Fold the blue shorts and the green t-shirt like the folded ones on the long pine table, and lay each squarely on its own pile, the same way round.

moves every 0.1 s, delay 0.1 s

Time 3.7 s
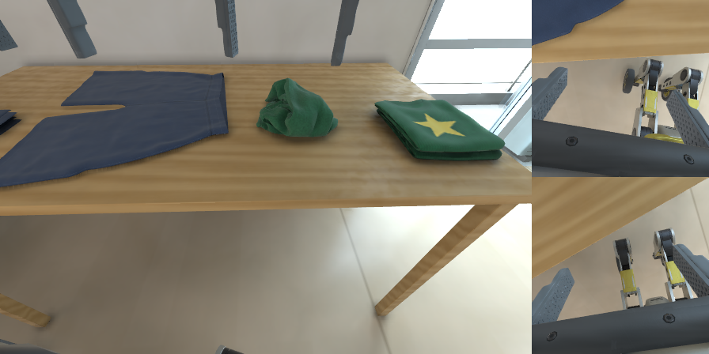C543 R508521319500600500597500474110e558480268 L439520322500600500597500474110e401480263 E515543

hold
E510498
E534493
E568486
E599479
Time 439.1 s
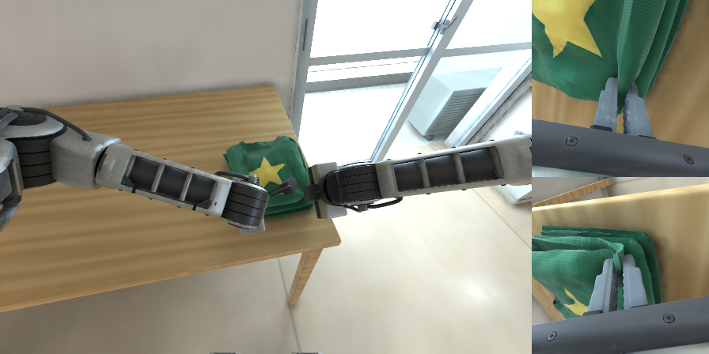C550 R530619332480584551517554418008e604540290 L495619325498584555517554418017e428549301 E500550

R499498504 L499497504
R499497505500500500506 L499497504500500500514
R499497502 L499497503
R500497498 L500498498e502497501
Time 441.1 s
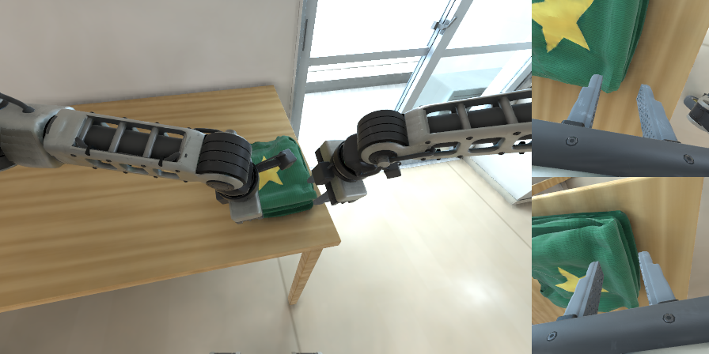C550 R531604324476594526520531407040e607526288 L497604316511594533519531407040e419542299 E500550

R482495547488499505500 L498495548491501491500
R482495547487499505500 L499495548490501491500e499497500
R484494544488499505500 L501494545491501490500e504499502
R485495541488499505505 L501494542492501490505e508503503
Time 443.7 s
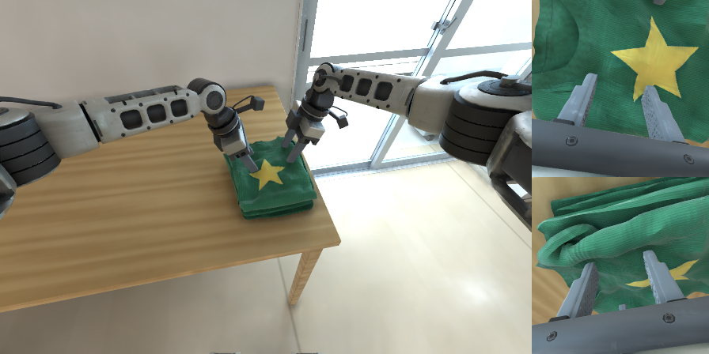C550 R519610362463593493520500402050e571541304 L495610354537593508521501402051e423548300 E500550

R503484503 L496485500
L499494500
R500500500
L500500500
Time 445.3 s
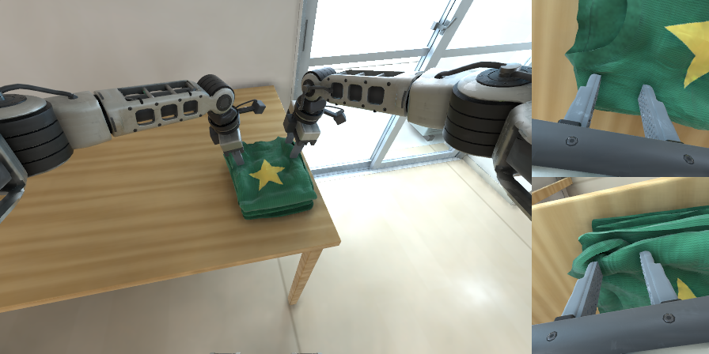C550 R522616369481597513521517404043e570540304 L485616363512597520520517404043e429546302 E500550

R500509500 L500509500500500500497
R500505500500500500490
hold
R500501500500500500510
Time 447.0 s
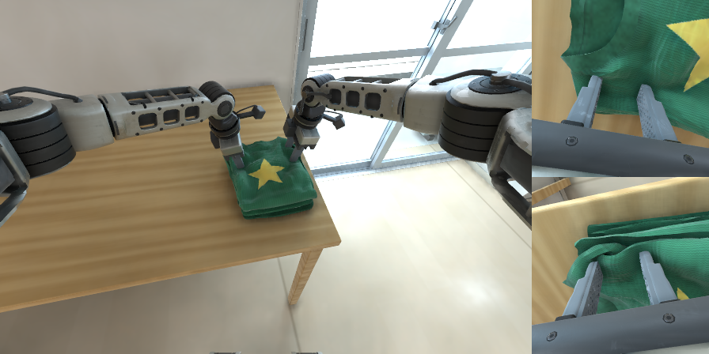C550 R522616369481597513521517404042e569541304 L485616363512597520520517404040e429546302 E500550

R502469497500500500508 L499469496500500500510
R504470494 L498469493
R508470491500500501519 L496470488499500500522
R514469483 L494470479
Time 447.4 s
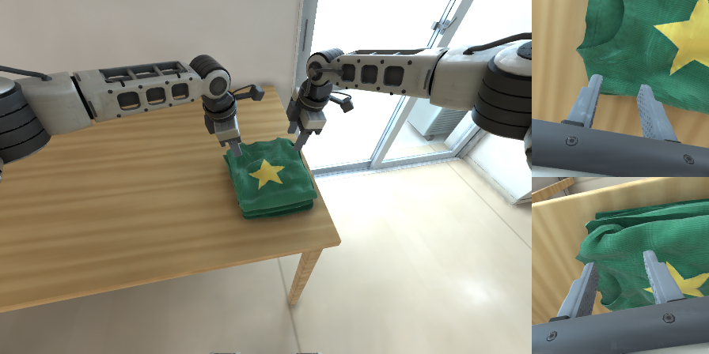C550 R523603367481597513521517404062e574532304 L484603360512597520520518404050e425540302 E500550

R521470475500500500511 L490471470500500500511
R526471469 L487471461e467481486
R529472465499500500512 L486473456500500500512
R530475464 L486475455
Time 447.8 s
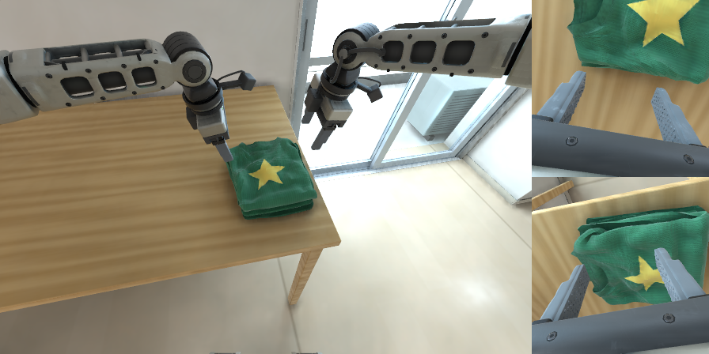C550 R533590356481597514520518404085e590522299 L480590346512597521520518404085e414533298 E500550

R530479464499500500506 L486478455499500500506
R529482465e534487472 L487481457498500500500
R528484465498500499506 L487485457497500500506
R528486465497500499500 L488486457497500500500
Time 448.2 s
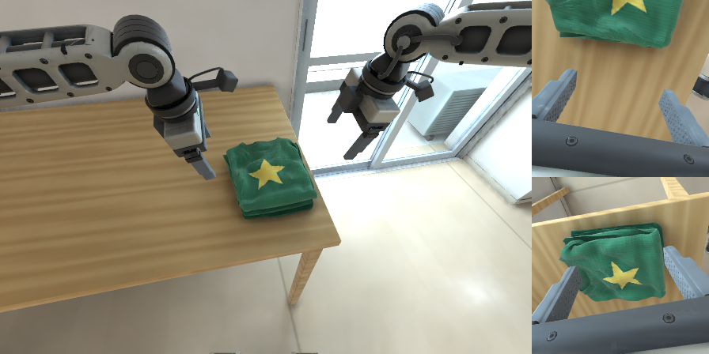C550 R545581341481597514520517404097e606516287 L474581328512597520520517404098e402528290 E500550

R528487464496500499507 L488487456497500500506
R528488463 L488488455497500499500e482493480
R528489463497500500506 L488489455497500499507e482493479
R528489463497500500500 L488489455497500500500e482494479
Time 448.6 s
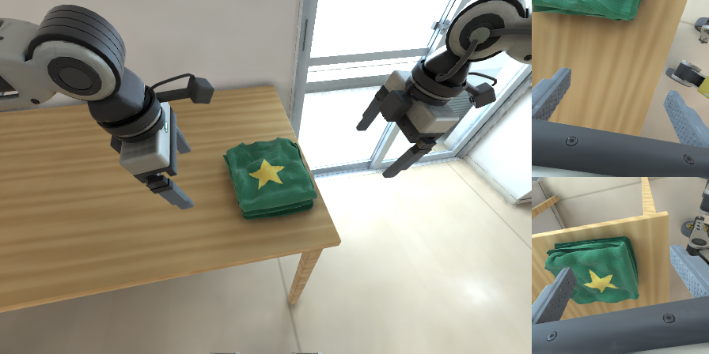C550 R557576325482598510520514403110e619515274 L469576309513598517521514403110e393525282 E500550

R527489466497500499500 L489489458497500500500e484496480
R517493479 L493493473e491496487
R506498493 L497498490
hold
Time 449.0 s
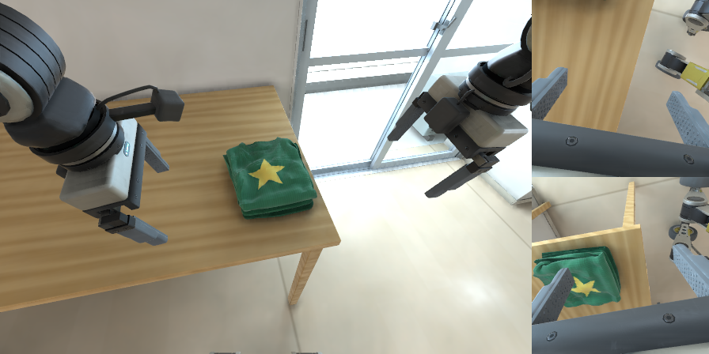C550 R566572314482598508520511403110e627517260 L465572295513598514521512403110e387523274 E500550

R500501501
E502499
E516497
E543491
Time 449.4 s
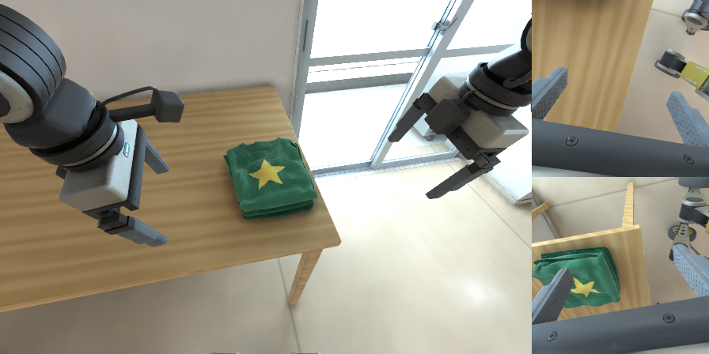C550 R566572314483598507520511403110e627517259 L465572295513598514520511403110e387523274 E500550

E577485
E609479
E633474
E644472
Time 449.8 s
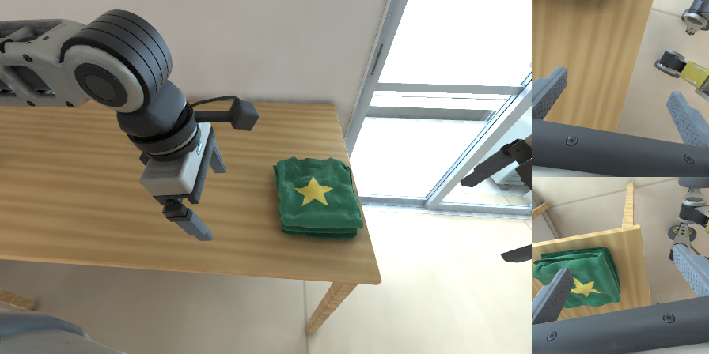C546 R590574288486598512487511401110e630519217 L489574303517598509488511401110e408525309 E519546

E642472
E627476
E599481
E563488
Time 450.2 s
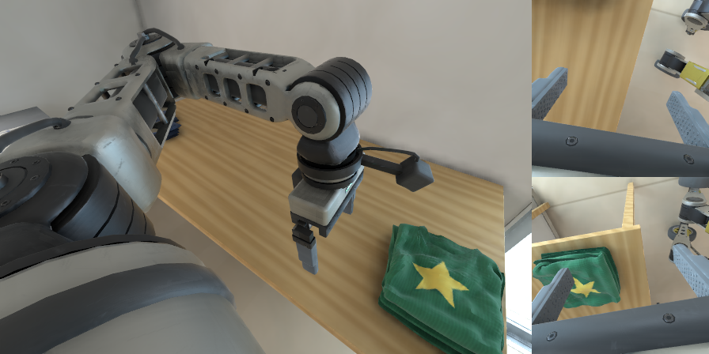C540 R609576229495598518435511425110e603521148 L533576298519598498435511425110e469527347 E553540

hold
hold
hold
hold
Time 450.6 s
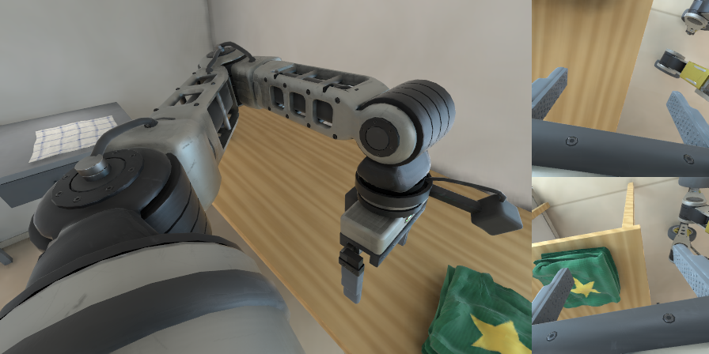C538 R608577212498598519424511436110e589522133 L544577292518598495424511436110e488528351 E562538

hold
hold
hold
hold
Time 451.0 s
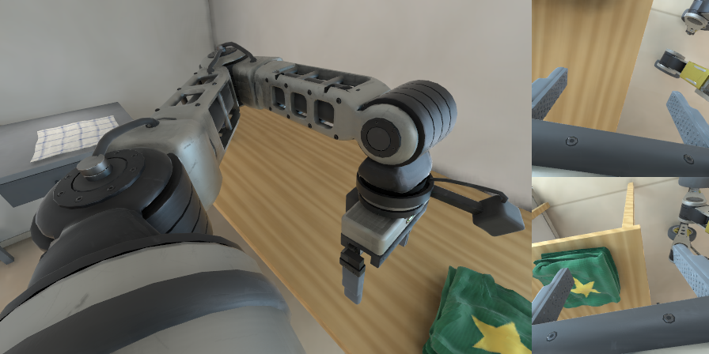C538 R608577212498598519424511436110e589522133 L544577292518598495424511436110e488528351 E562538

hold
hold
hold
hold
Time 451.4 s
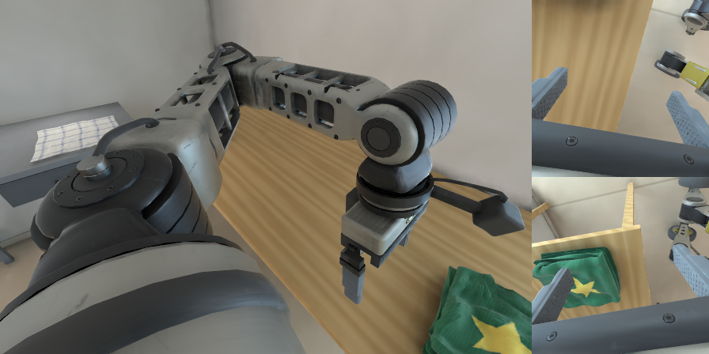C538 R608577212498598519424511436110e589522132 L544577292518598495424511436110e488528351 E562538

done
